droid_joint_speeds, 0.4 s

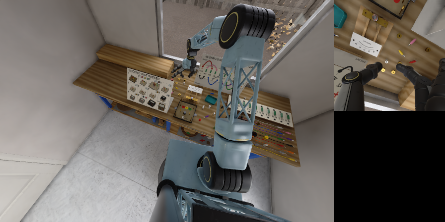R joints -6 47 12 84 -9 50 -82, 806 197 939, -1 3 -100, -22 98 3, 36, tips 0 -31 176, 30 125 157, 0 28 178, -30 125 157. Torso joints 528. Base. Camera 5 217 1662, 48 10 -87, 20 -98 0

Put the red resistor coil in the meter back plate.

[-0.07, 0.16, 0.01, -0.20, -0.03, 0.05, -0.01, 0.76, 0.000, 0.000, 0.000, 0.000, 0.000, 0.000, 0.000, 0.000, 0.000, 0.000, 0.000, 0.000, 0.000, 0.000, 0.000, 0.000]
